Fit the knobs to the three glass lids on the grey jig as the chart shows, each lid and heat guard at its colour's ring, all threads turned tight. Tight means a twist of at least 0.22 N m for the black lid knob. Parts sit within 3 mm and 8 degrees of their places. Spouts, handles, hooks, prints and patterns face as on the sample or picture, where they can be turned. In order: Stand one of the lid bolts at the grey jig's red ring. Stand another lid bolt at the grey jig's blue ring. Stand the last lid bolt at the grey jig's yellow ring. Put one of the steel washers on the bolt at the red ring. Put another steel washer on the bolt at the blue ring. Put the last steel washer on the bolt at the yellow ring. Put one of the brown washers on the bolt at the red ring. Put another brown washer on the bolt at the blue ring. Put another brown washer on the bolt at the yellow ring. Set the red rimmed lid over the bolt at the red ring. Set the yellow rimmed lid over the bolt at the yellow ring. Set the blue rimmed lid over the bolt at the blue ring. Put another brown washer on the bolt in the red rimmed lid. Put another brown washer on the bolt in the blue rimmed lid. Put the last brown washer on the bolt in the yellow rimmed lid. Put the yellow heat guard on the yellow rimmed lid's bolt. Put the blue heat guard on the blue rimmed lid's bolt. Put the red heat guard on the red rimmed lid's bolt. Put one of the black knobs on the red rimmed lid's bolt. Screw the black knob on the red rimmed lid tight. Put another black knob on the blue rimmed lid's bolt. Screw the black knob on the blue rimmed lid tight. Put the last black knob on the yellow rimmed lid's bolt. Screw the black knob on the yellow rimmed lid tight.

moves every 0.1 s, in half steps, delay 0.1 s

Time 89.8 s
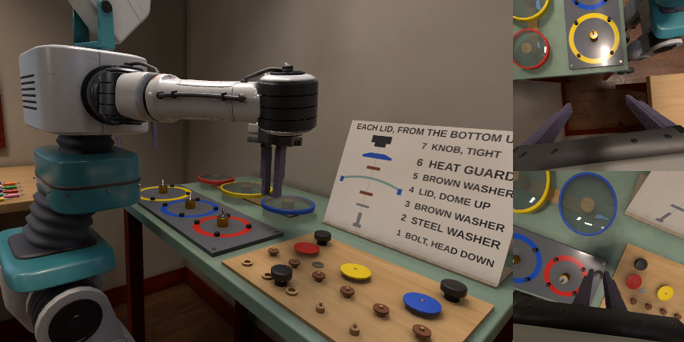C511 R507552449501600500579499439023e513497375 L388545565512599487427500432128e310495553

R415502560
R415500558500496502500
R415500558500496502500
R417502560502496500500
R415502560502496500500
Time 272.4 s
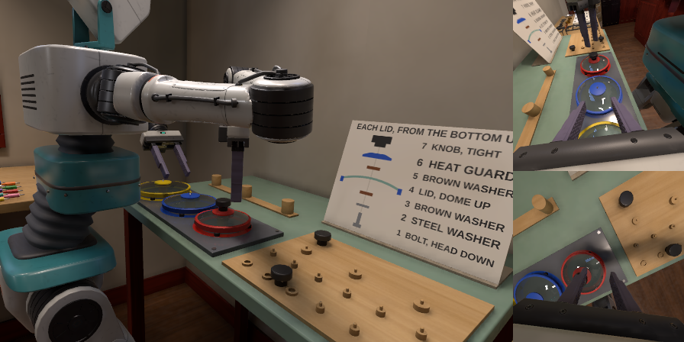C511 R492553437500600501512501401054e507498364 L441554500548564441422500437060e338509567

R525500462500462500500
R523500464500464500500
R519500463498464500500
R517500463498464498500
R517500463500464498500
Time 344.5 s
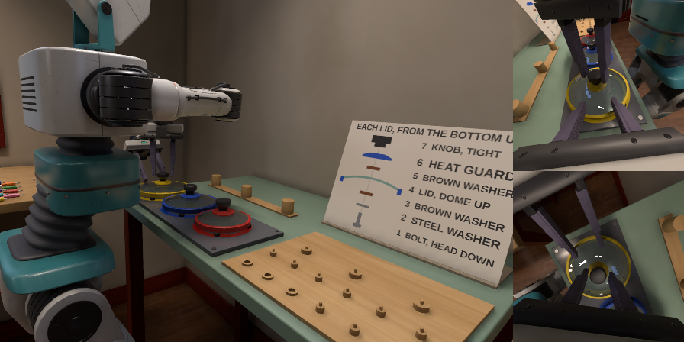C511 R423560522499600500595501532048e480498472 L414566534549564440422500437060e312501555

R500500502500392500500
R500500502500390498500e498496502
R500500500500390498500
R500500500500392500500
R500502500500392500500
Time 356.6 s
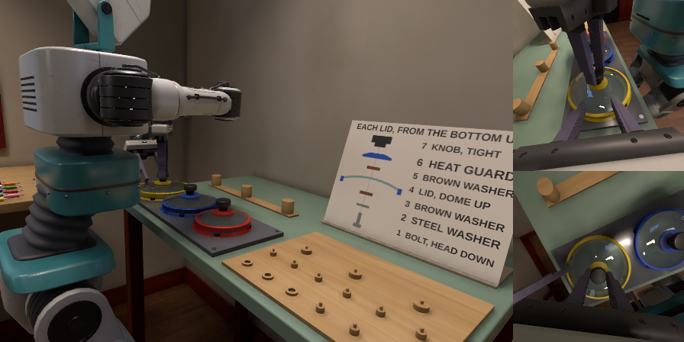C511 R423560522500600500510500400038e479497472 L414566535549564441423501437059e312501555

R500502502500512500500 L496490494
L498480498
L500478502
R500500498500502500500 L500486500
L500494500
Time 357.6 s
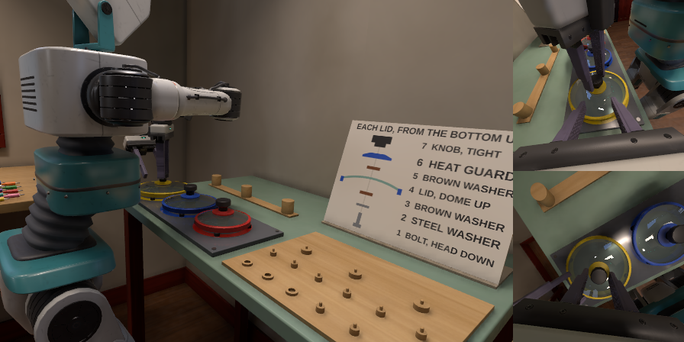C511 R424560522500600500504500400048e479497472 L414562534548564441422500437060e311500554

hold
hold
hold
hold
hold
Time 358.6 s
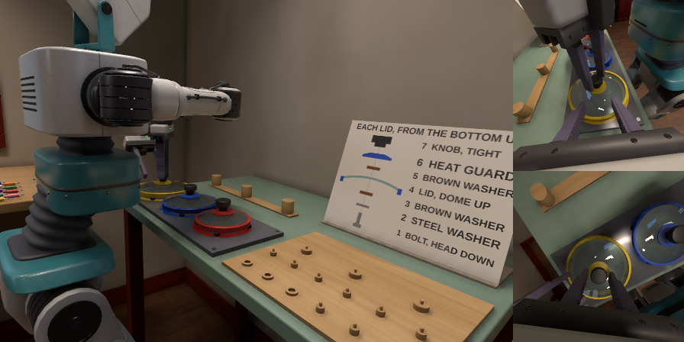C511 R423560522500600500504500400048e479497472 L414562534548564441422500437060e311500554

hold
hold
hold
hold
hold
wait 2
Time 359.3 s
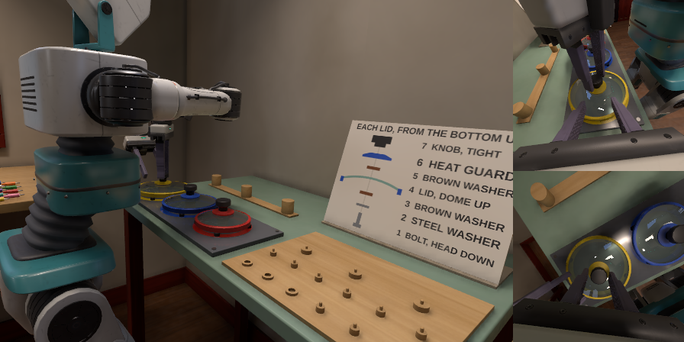C511 R423560522500600500504500400048e479497472 L414562534548564441422500437060e311500554

R500500500500500500485 L500478500
L500452502
R500500500500494500500 L491428509506500504500
R500500500500488500500 L482420521511500509500
R500500502502484500500 L469444538519498517500
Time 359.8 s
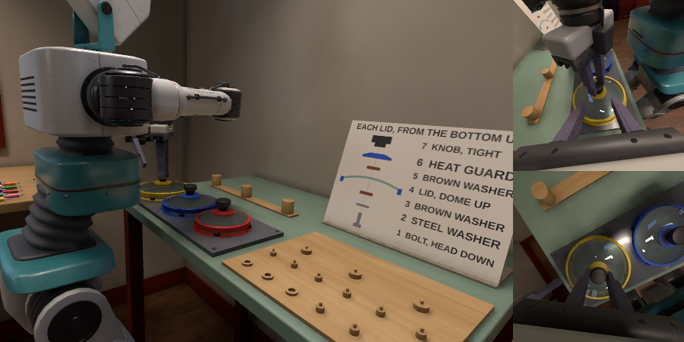C511 R424560522500600500507500400038e479497472 L412551536547567443422501437060e309498553

R500500502502480500500 L458476551524496522500
R500500502500482500492 L455494557526496524500
R500500500500486500516 L453500559526498524500
R500500500500490500500 L453502559528498524500
L453502557528498524500
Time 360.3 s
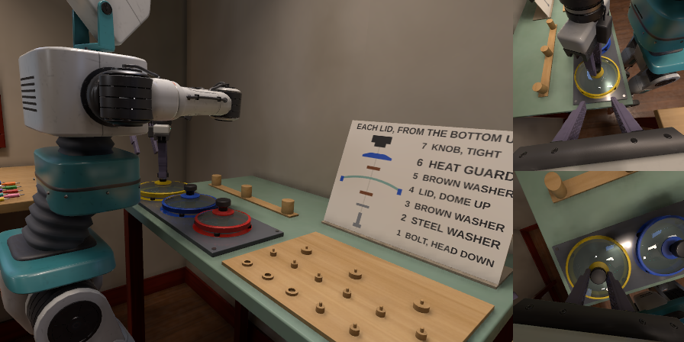C511 R424560522500600500522500402038e479498472 L401545550532587462425500434060e308496551

R500500500500498500500 L454500555528498524500
R500500500500496500500 L454498555526496524500
L462500545523498520500
R500496500 L473500532517498515500
R500478500 L487500515
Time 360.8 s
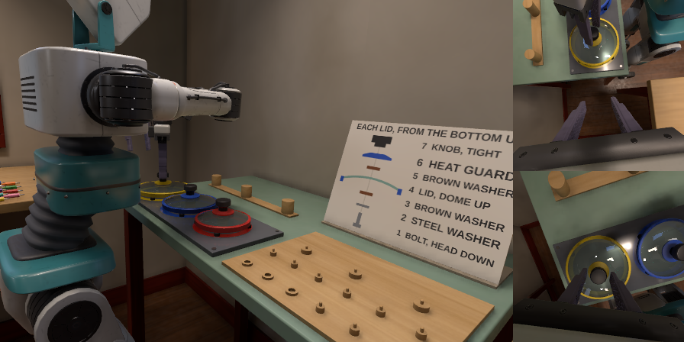C511 R424560522500600500525500403054e479498472 L389545564514598485426500432060e309496552

R502458498500500500516 L496500504
R513438487
R528428470500502500500 L500500500
R550448448500504500500
R565478433500504500500e572492445
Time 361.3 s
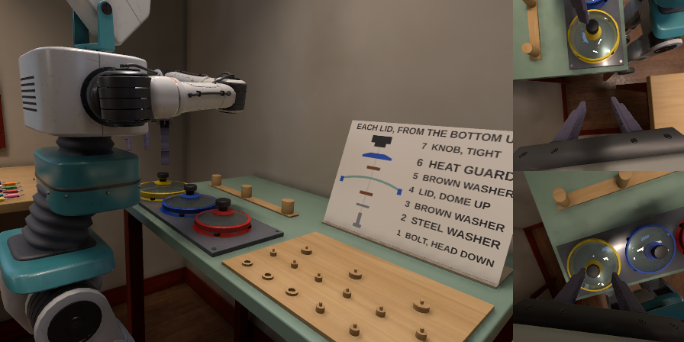C511 R428546518500600501524501403070e483492470 L388545565512598487427500432060e310496553

R572496425500504502500e577500434
R574500424498506500500e574490426
R574500422498506500500e569480417
R574500422498504500500e563484411
R574500422498504500500
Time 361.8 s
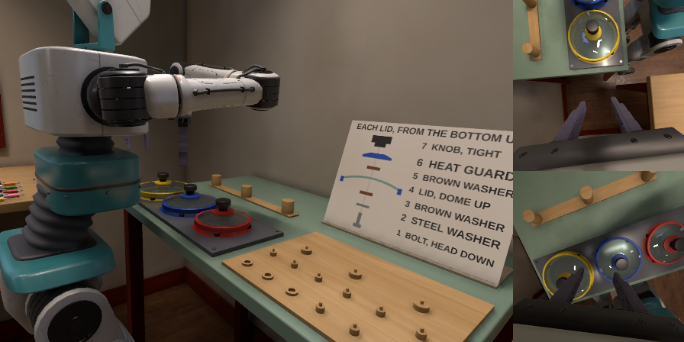C511 R448544497500600502519502402070e503489451 L388545565512598487427500432060e309496553

R572500423498504500500
R572498423498506500500
R574500424
R574500424496504500500
R574498424496506500500
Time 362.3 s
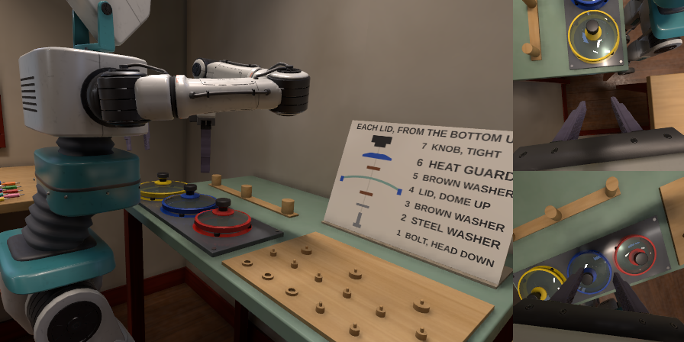C511 R468544476500600501515502401070e516490423 L388545565512598487427500432060e310496553

R572498423
R572498423498504500500
R574498424500506500500
R574498424
R574498424498504498500
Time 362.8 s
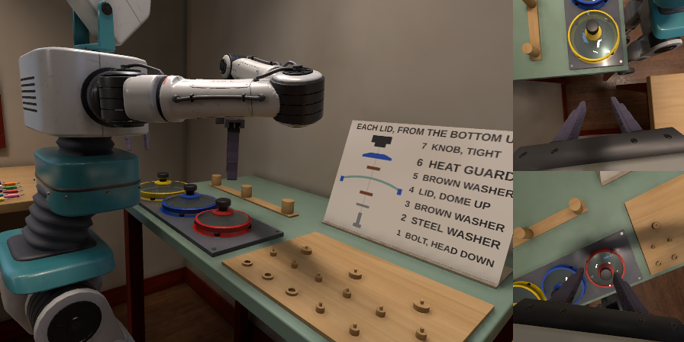C511 R488544455499600501511501401070e517494390 L388545565512598487427500432060e310496553

R574498426498506498500
R574498426498506498500
R572498423498504500500
R572500425498504500500
R570500429498504498500
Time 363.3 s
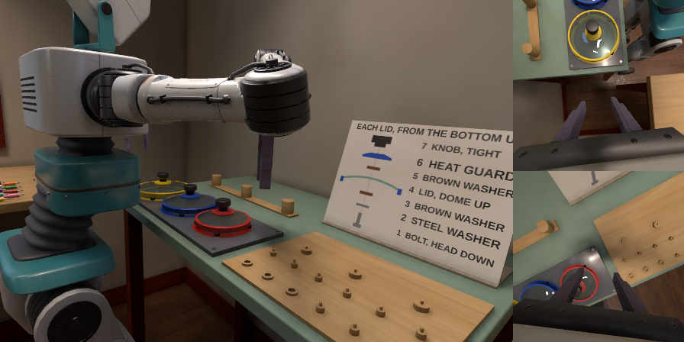C511 R508543434499600501507501400070e507496364 L388545565512598487427500432060e310496553

R557498442500504498500
R539498459
R520498479
R506500494
hold
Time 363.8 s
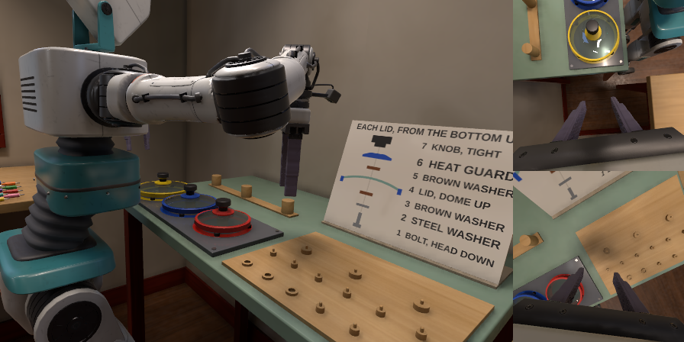C511 R519543423500600501504501400070e499496353 L388545565512598487427500432060e310496553

hold
hold
hold
hold
hold
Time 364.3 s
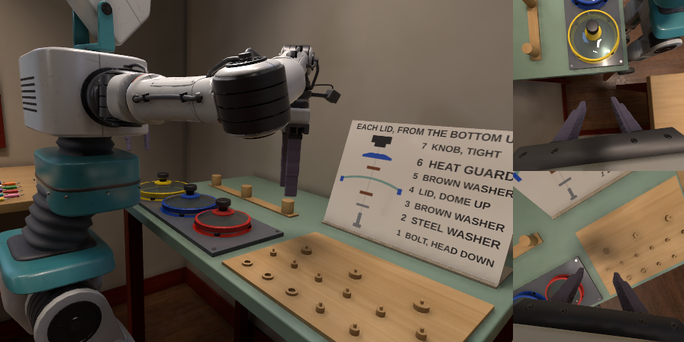C511 R519543423500600501504501400070e499496353 L388545565512598487427500432060e310496553

hold
hold
hold
hold
hold
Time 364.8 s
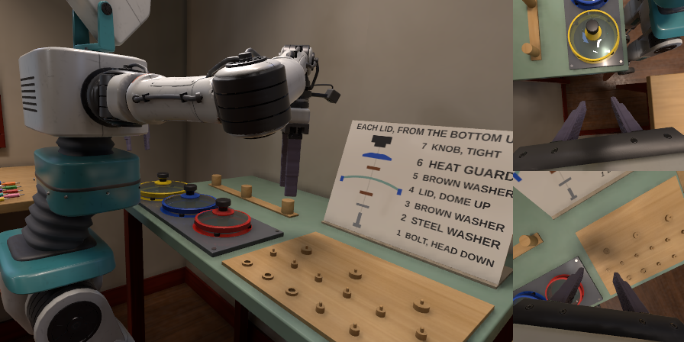C511 R519543423500600501504501400070e499496353 L388545565512598487427500432060e310496553

done
